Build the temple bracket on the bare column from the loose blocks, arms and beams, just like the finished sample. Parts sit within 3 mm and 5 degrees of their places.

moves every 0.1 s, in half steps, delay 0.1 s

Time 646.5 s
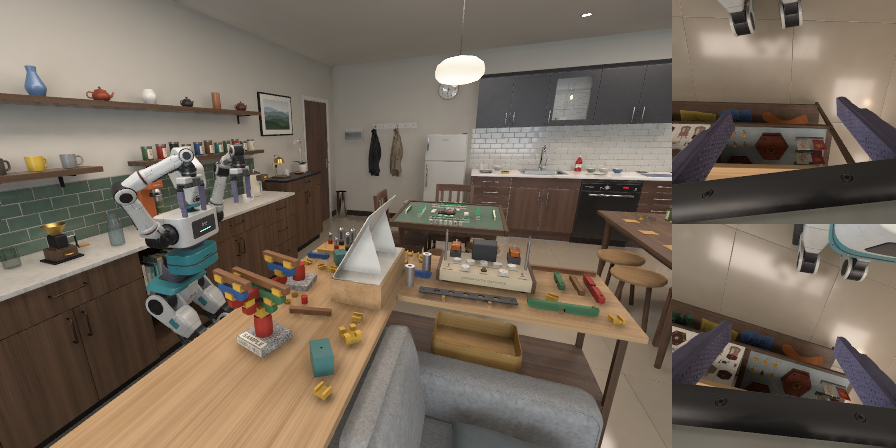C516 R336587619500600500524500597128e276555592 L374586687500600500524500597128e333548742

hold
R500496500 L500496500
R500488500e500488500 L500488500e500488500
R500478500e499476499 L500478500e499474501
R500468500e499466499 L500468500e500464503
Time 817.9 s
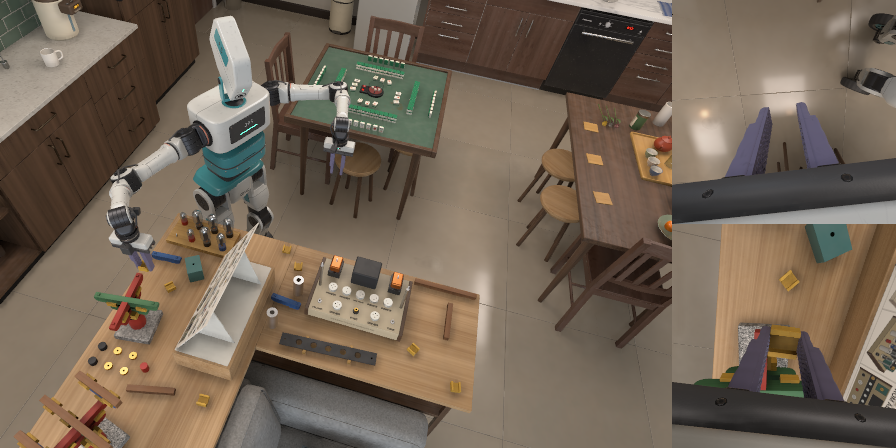C550 R357845470505600500598496482034e340804537 L530858622500600500402500519032e528802696

R471500466498494508500
R482502480
hold
hold
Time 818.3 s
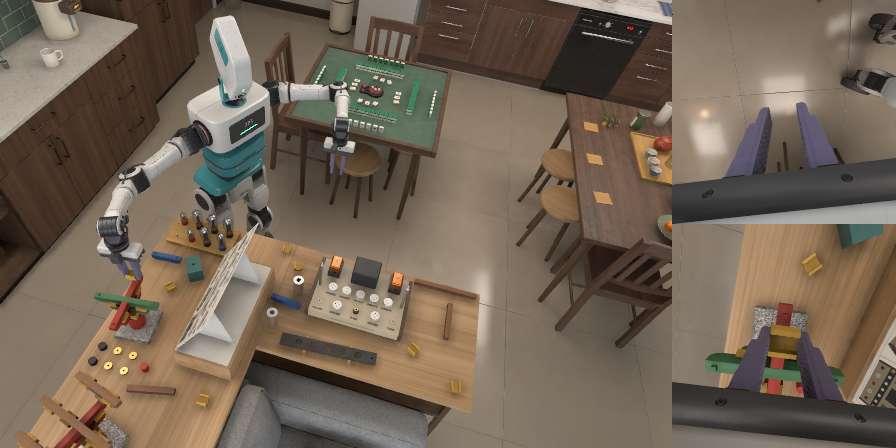C550 R352845464500600500599500485034e345801535 L531858622500600500402500519032e528802696

hold
hold
R502504511
R503510522500498500500
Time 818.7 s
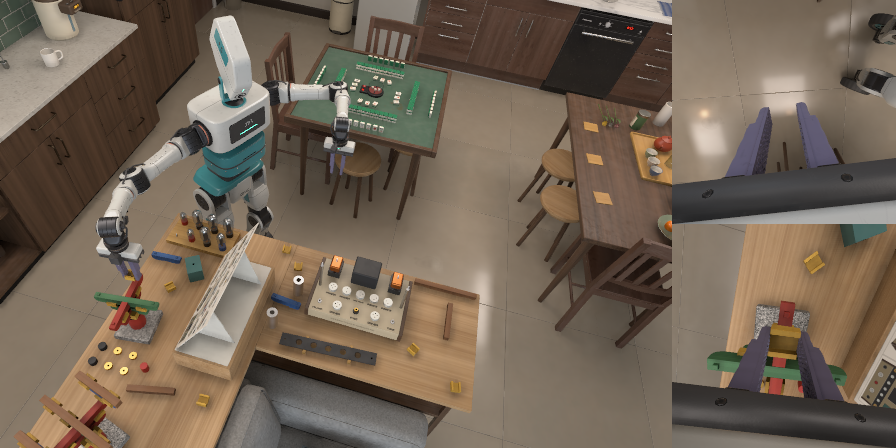C550 R352846464500600500599500485034e343802536 L531858622500600500402500519032e528802696

R502512525502498499500
R504512521
R504510514
R501510509
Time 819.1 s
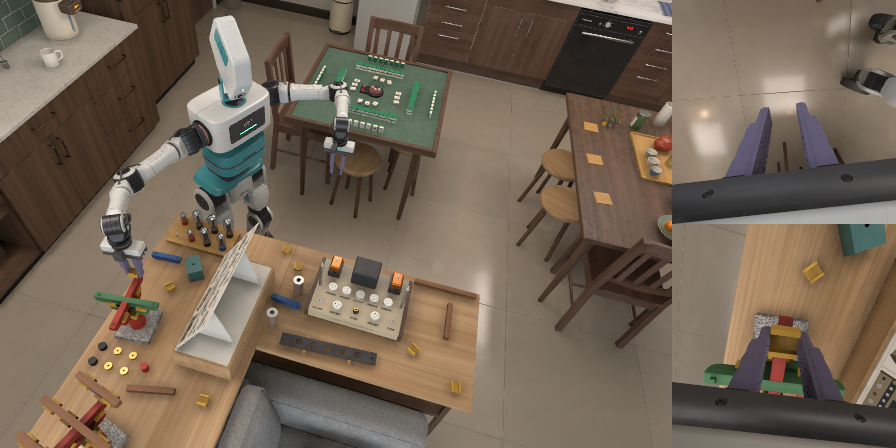C550 R352848469500600500599500486034e337805538 L531858622500600500402500519032e528802696

R501508504
R500506500
R500510500
R500512500
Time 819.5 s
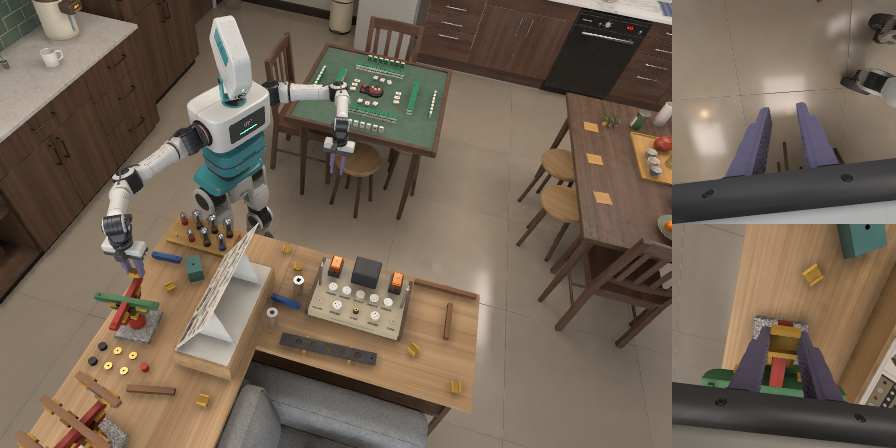C550 R353850469500600500599500486034e336806539 L531858622500600500402500519032e528802696

R500512500
R500508500
R499504498
hold
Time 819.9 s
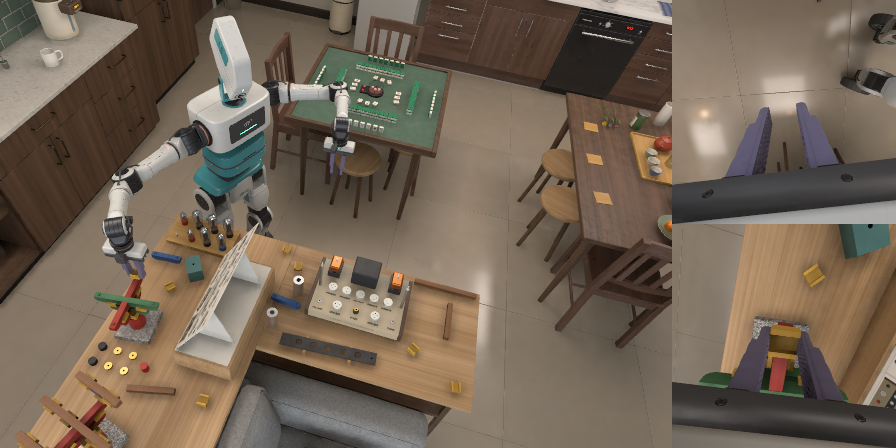C550 R352852469500600500599500486034e336807539 L531858622500600500402500519032e528802696

hold
R502500499500500500513
hold
R500500500
hold
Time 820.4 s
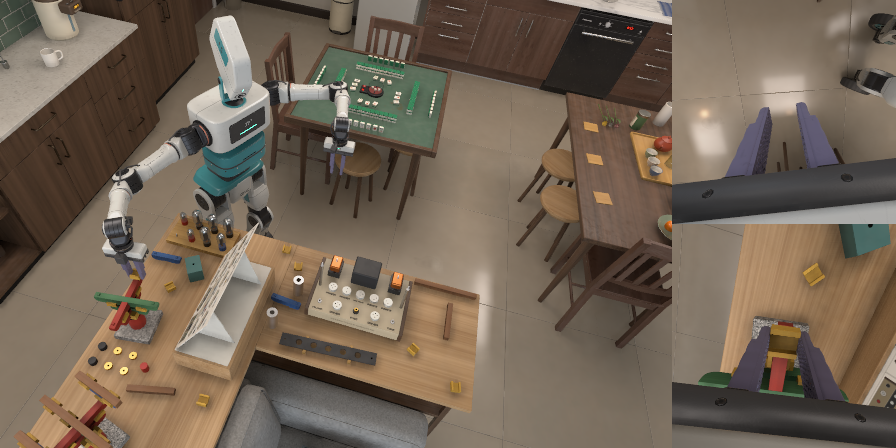C550 R353852469500600501599500486047e336807539 L531858622500600500402500519032e528802696

R500498500 L500500500500498500500
R500484500 L500496500496486501500
R499466498497500499500 L501496497491472501500
R496444491491500494500 L501498494484456501500
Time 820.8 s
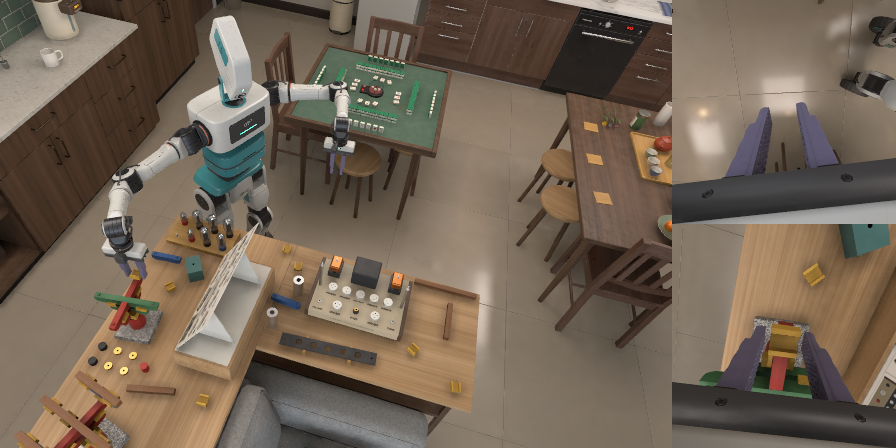C550 R353850469500600500599500486047e337806538 L530857622500600498401500512032e528802698

R494426476481502486500 L501500494480440499500
R498418453461502470500 L504498495478428495500
R505422442447500459500 L504498495476426492500
R522446469449502466500 L503498498480438492500
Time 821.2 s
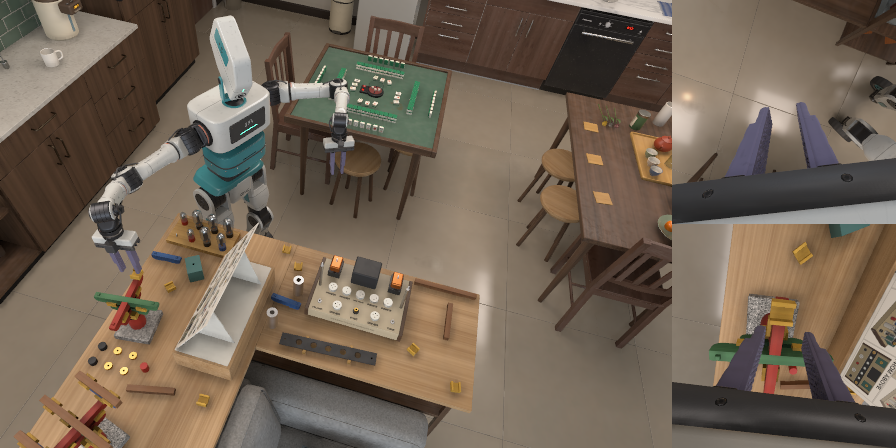C550 R352833462517596479597480488047e331807542 L531857621507598484407501464032e528804707

R545472504459502477500 L503498498486454493500
R559486521463502484500e444568553 L506500498488460493500
R564488528466502484500 L506500498491462494500
R580492546480500487500 L507498500492458491500e501490494
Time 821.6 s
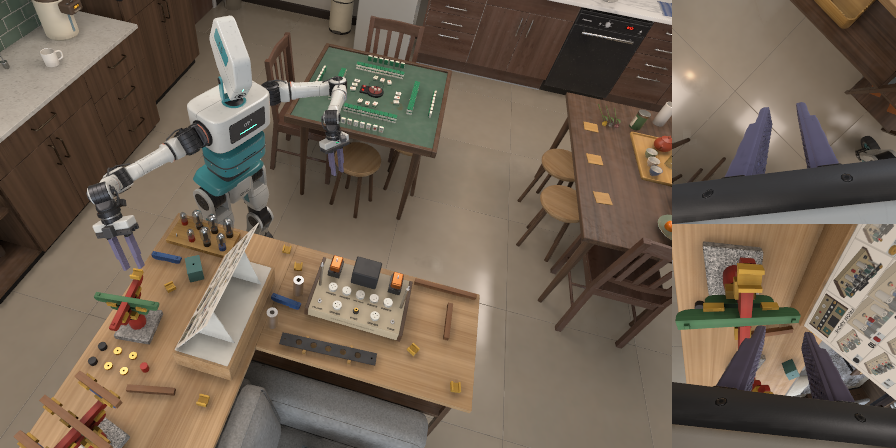C550 R362826462531580449592461496047e319821553 L532857620520595478426500433032e528804709

R599498564500498493500 L507498500490454488500
R611502578520496494500 L506500501491460489500
R614506583535492491500 L504500502496472493500
R611506585543490496500 L503500501498486497500
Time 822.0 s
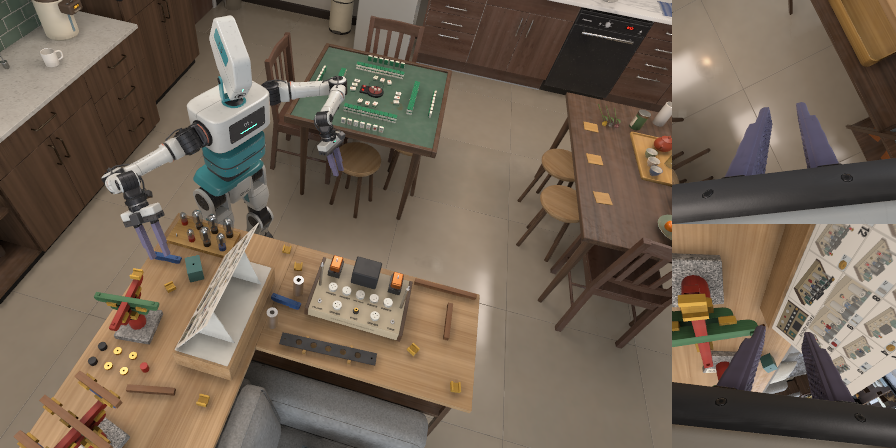C550 R384825477537579452589455495047e320818551 L533857621534592480450500413032e528802706

R607506587547492503500 L500500500
R604506590548494511500
R601506592550494518500
R596506595551492519500e589432454
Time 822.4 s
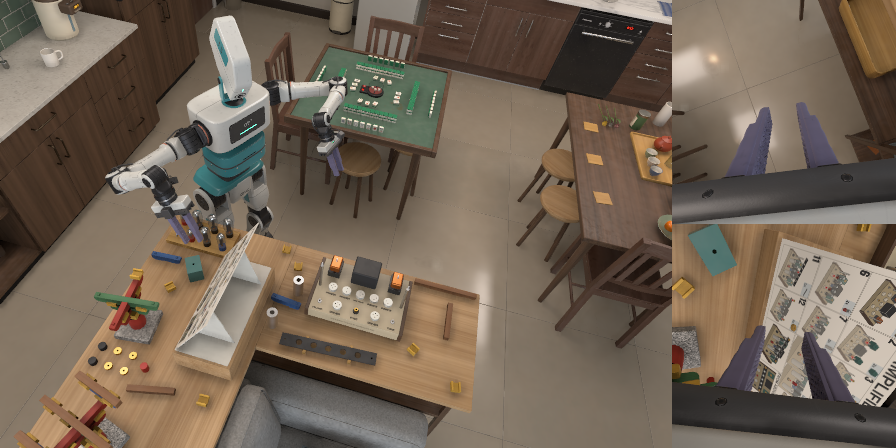C550 R407827496534593484592463485047e335805539 L534857621536591481453500412032e528802706

R591506598551494519500
R587502603549494520500
R583508606546494520500
R581510602526496519500
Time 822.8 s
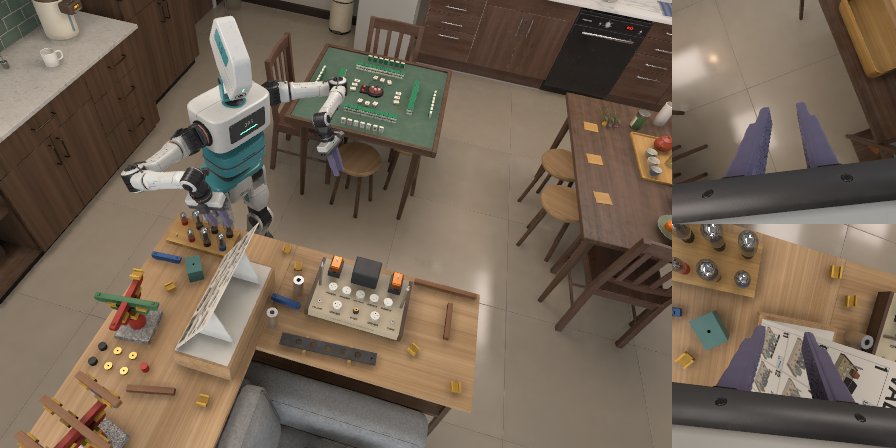C550 R427828519518596522597486480047e356794533 L534857621536591481453500412032e528802706

R578512597501498516500e565470493
R576512594480500513500e560462501
R571514587467502512500e567456507
R560512573466502510500
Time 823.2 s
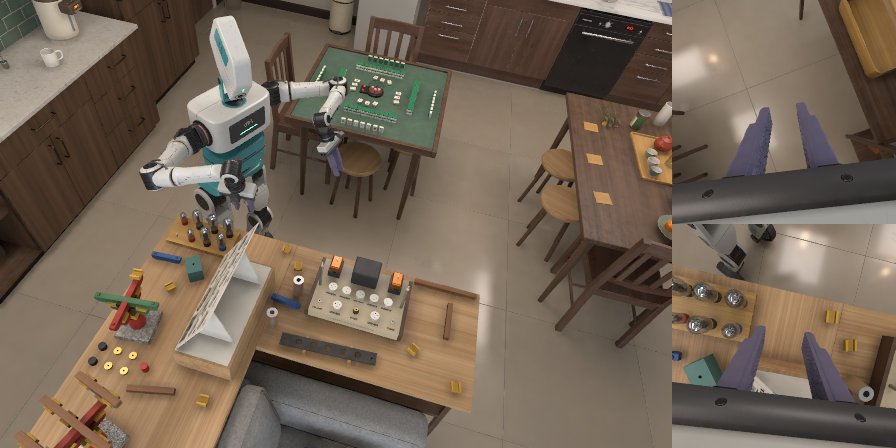C550 R443830538507597523598498480047e368789532 L534857621536591481453500412032e528802706

R548510559471500507500
R537506542481500503500
R524504530
R513502516499500498500
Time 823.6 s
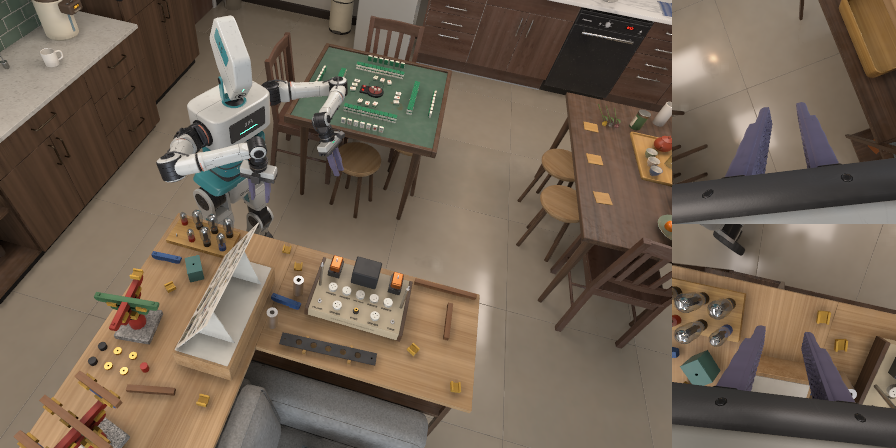C550 R455833553500600500598500479047e384780535 L534857621536591481453500412032e528802706

R505502504500500500500
hold
R500500500
hold
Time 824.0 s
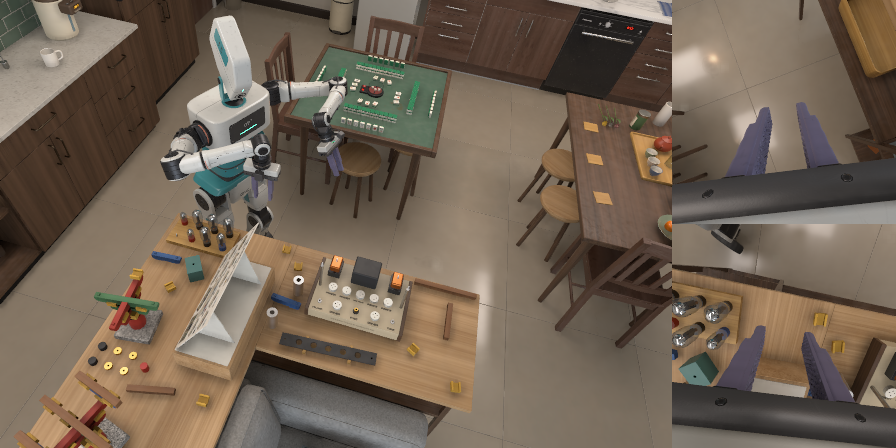C550 R456833554499600500598501479047e384780535 L534857621536591481453500412032e528802706

B504500505
B511500513
B520500523
R504496499 L504498499 B528501533
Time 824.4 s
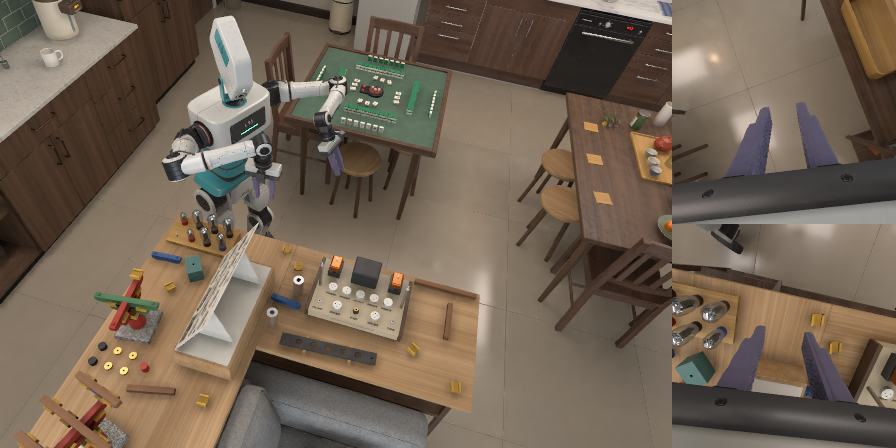C550 R460833554500600500598500482047e393780532 L537856622537591482455500411032e530802708

R504496499 B536502543
B543502551
B549502558
B554503564
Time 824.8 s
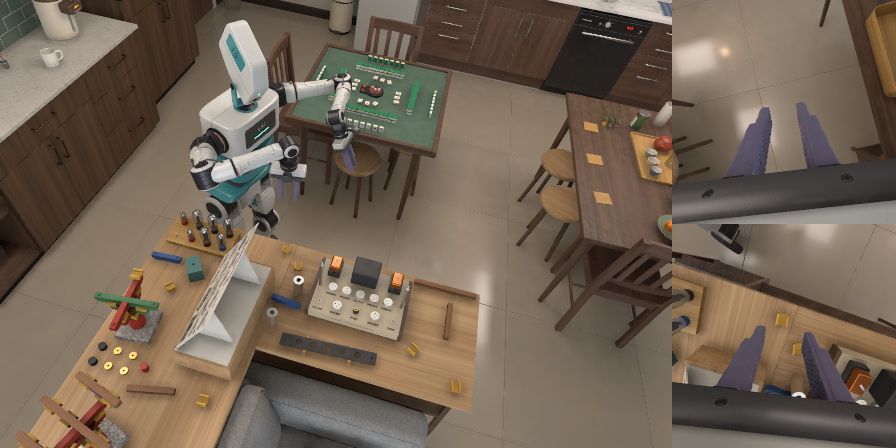C550 R489832553500600500600500496047e428780521 L555856632539591487468500405032e536802716

R503502501 L501500502 B558504570
B561504574
B563505576
B564505577
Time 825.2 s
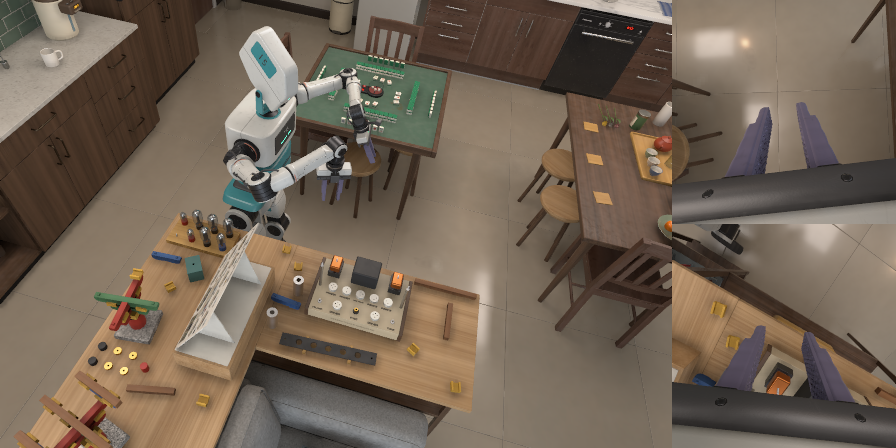C550 R534832560500600500598500518047e482780516 L580856652541591496490500400032e543802731

B565505577
L499502503500498500500 B564504576
B561504574
B558504570
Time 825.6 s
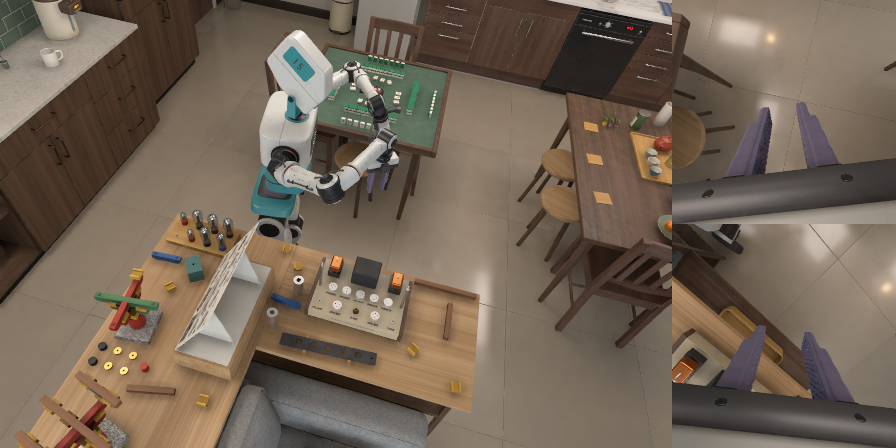C550 R579833579499600500591501541047e538780523 L602856679540591506515500401032e547802746

L498498501 B554504564
B548503558
B542502551
L499498498 B535501543
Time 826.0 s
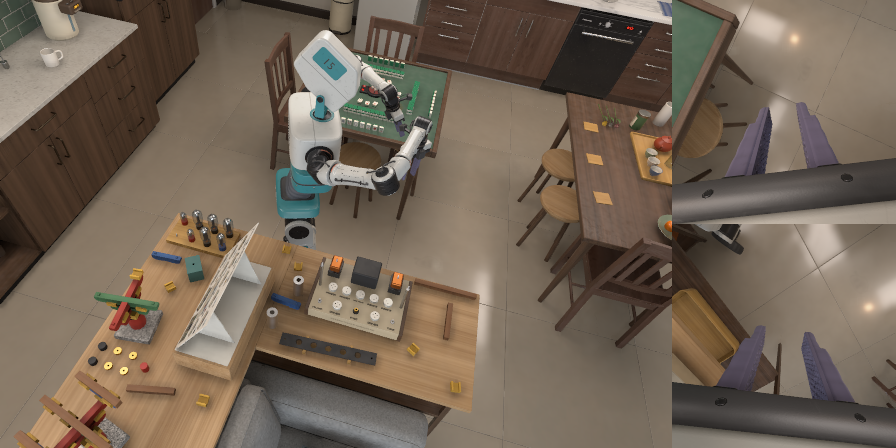C550 R608833599499600500583501556047e572780535 L613856701539591513532500405032e547802756

B528501533
R498498497 B520500524
L498498497 B511500514
R498504497 L499502496 B505500504
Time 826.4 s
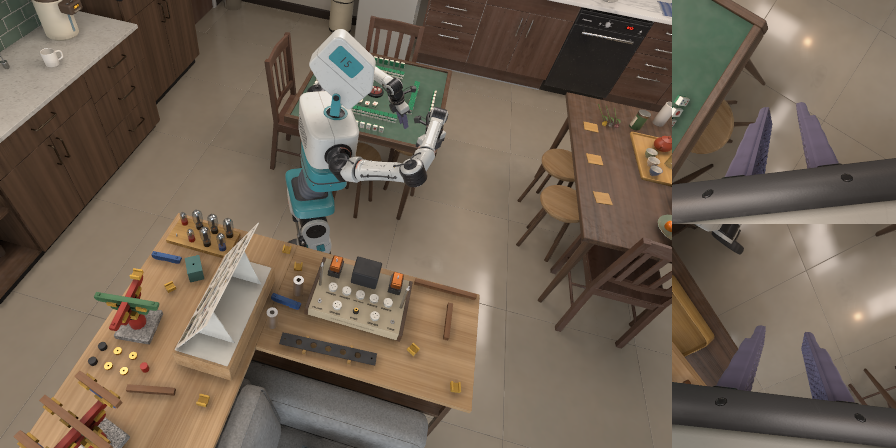C550 R624833614499600500576501565047e596780547 L618856717537591517543500410032e546802764

R496504498 L498502497 B506500493
B514500482
L503502501501502502500 B525499471
R504498499 L506498498 B535499460
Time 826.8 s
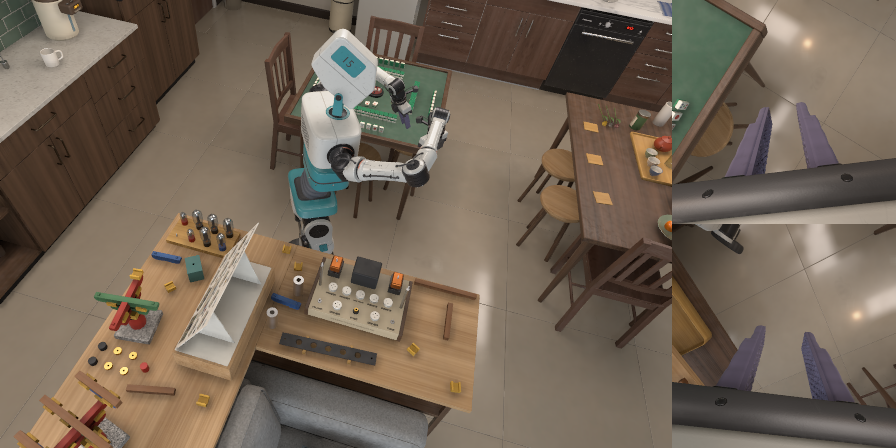C550 R627833611500600500578500563047e597780543 L624856714538591516539500408032e559802763

L505498497 B542498451
B548497443
R501500497 B554497437
B559497431
